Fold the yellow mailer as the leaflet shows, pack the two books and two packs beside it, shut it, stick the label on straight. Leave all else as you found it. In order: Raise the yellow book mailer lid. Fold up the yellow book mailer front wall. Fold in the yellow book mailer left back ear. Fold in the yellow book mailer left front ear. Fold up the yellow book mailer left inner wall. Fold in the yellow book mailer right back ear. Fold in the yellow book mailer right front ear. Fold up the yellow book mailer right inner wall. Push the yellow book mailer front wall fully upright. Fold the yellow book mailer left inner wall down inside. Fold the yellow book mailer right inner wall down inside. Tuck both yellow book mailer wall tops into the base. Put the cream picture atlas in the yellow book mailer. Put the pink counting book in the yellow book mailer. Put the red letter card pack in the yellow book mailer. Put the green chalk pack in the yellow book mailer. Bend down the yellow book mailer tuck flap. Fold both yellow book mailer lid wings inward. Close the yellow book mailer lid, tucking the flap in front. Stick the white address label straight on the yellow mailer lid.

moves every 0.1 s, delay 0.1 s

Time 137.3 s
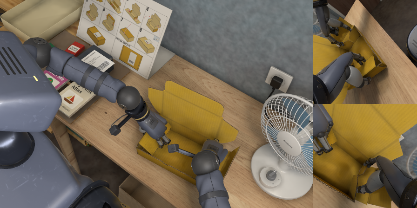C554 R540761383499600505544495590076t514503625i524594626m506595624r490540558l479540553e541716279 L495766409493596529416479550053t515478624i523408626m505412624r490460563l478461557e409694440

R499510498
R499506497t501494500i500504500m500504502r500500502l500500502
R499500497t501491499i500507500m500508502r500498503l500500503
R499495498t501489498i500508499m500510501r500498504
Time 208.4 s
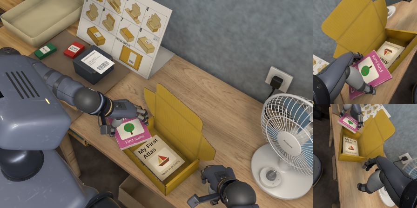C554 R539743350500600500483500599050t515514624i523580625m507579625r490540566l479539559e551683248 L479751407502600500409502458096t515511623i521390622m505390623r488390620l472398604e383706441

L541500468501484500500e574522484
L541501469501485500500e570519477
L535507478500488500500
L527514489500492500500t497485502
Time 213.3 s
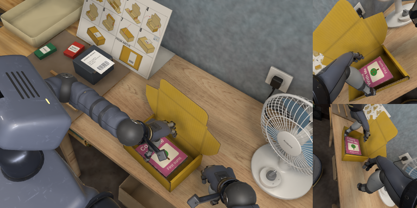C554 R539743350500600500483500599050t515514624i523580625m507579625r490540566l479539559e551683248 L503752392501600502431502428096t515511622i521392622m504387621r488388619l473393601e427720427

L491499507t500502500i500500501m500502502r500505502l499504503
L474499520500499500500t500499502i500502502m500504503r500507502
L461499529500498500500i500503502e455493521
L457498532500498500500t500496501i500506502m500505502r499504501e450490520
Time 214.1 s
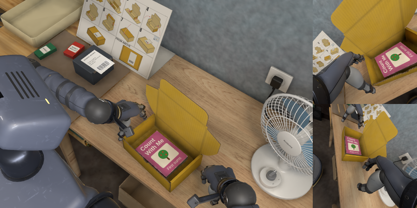C554 R539743350500600500483500599050t515514624i523580625m507579625r490540566l479539559e551683248 L478750411502600502434503425096t515507624i521397625m504395625r487396622l472398604e397715437

L460501533500498501500e442477501
L460503533500497501500e444474497
L461504533i500501500
L462505533500498500500
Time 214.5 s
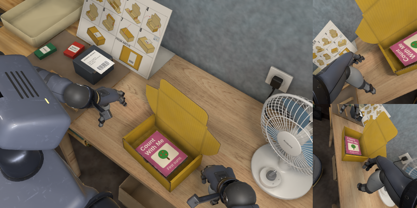C554 R539743350500600500483500599050t515514624i523580625m507579625r490540566l479539559e551683248 L460751426501600502436502423096t515509624i521396625m504396625r487396622l472398604e372705438

L462505534500498500500
L462505534500498500500
L461504534500498500500
L461505534500497500500
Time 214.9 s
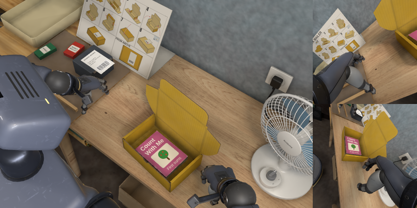C554 R538743350500600500483500599050t515514624i523580625m507579625r490540566l479539559e551683248 L443754441501600502438502421096t515509624i521397625m504396625r487396622l472398604e350692432

L462505534
L462505533500498500500
L461504534500498500500
L461505534500498500500
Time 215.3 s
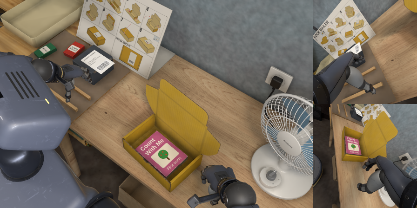C554 R539743350500600500483500599050t515514624i523580625m507579625r490540566l479539559e551683248 L426756456501600502441502419096t515509624i521397625m504396625r487396622l472398604e338679424

L462505534500497500500
L462505534
L462505534500498500500
L461505533500498500500
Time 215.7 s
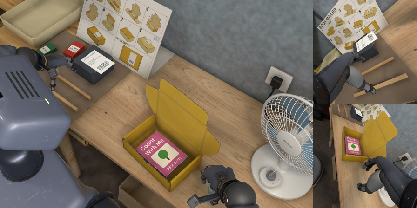C554 R539743350500600500483500599050t515514624i523580625m507579625r490540566l479539559e551683248 L409758471501600501443502418096t515509624i521397625m504396625r487396622l472398604e333671418

L466504535500498500500
L474503539501498500500
L490502540
L506502539500499500500
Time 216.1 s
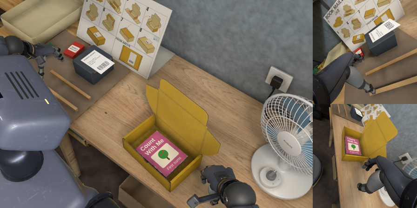C554 R538743350500600500483500599050t515514624i523580625m507579625r490540566l479539559e551683248 L396760487501600502446502416096t515509624i521397625m504396625r487396622l472398604e332670418

L517501539
L520500538
L521499537e524524519
L521499537e529522521
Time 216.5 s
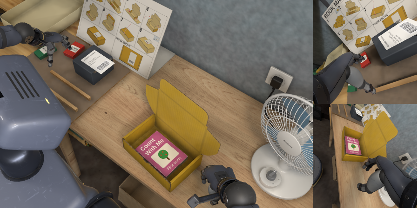C554 R539743350500600500483500599050t515514624i523580625m507579625r490540566l479539559e551683248 L403760504501600501446502416096t515509624i521397625m504396625r487396622l472398604e340682425

L521499538
L521500537
L516500529
L507500513
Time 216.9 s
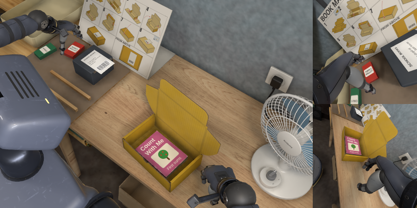C554 R539743350500600500483500599050t515514624i523580625m507579625r490540566l479539559e551683248 L413760520502600501446502416096t515509624i521397625m504396625r487396622l472398604e354691434

hold
L499499499
hold
hold
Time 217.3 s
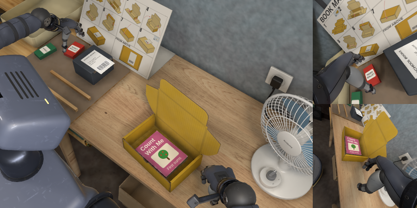C554 R538743350500600500483500599050t515514624i523580625m507579625r490540566l479539559e551683248 L413760522501600502447502416096t515509624i521397625m504396625r487396622l472398604e358693436

hold
L499501500
hold
hold
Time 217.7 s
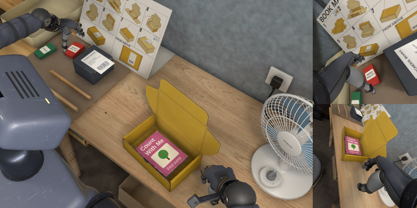C554 R539743350500600500483500599050t515514624i523580625m507579625r490540566l479539559e551683248 L413760522501600502447502415096t515509624i521397625m504396625r487396622l472398604e358693436

hold
L502513500
L502526500500499500500
L501529500
L501524500
